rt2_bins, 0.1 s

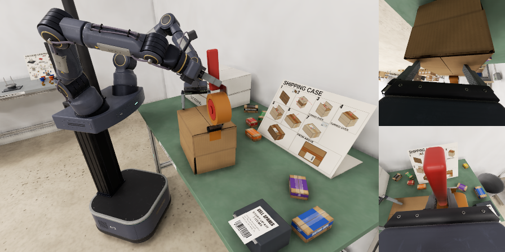R 720 -212 397, 68 45 -57, 57 -82 3, 22. L 568 -11 209, 19 -69 -70, 96 27 0, 109. Base. Camera 901 -898 621, -34 81 -48, 93 35 -9

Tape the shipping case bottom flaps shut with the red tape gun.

0 120 140 129 125 126 128 254 128 128 128 128 128 128 0 128 128 128
